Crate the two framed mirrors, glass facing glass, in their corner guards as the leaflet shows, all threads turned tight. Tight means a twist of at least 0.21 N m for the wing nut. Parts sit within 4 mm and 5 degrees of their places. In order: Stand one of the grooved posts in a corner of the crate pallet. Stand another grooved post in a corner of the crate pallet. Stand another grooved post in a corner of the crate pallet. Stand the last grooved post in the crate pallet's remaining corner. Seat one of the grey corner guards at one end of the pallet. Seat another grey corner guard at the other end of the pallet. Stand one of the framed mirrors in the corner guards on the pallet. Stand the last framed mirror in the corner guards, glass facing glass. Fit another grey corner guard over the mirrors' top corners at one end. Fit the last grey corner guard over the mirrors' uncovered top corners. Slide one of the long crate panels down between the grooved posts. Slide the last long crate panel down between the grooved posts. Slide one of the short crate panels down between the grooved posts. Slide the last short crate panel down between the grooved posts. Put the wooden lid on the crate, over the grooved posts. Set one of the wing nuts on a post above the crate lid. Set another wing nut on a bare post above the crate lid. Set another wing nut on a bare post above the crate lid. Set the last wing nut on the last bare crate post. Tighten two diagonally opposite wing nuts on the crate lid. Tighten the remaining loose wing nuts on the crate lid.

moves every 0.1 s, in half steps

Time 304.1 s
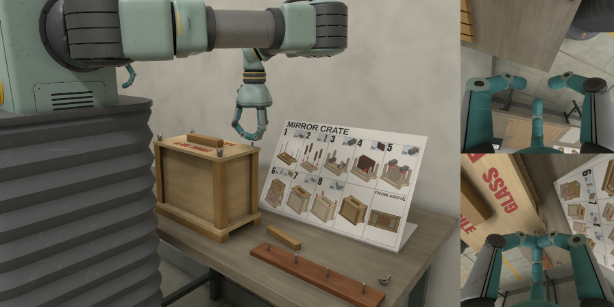C516 R517556488500600500599500484000t500492633i507504634m493504634e541491421 L402528570500600500509500400037t500527633i523487632m477487632e335477550

R522464470t500494499i504503498m496502498
R550460442t500486501i512507499m488507499
R573470414t500484501i514508500m486508500
R592484394
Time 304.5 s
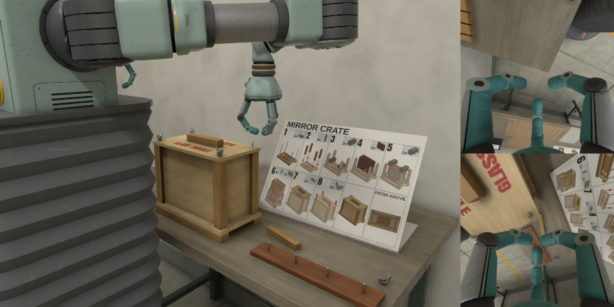C516 R524551480500600500599500484020t500481634i515509632m485508632e543487411 L402528570500600500509500400037t500527633i523487632m477487632e335476550

R601490386t500495499i506504500
R602496385
R602500385m499501500
R598514388
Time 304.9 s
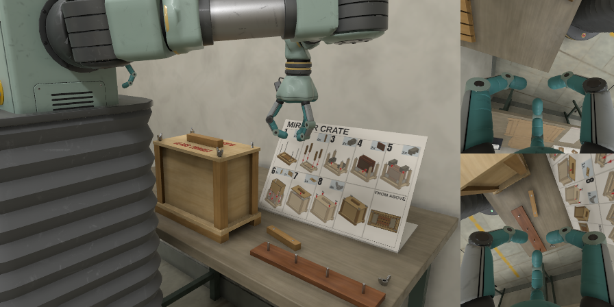C516 R542550460499600501599501484032t500475633i521512632m479512633e545485389 L402528570500600500509500400037t500527633i523487632m477487632e335477550

R597530391
R590556399
R582580407
R570604417
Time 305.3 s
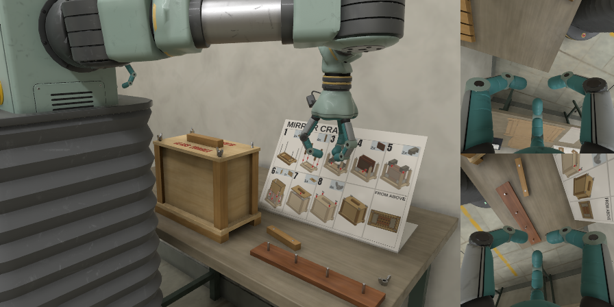C516 R558559442499600501599501484033t500475633i521512632m479512633e543490374 L402528570500600500509500400037t500527633i523487632m477487632e335477550

R562616427
R557622434
R555624435
R555624435
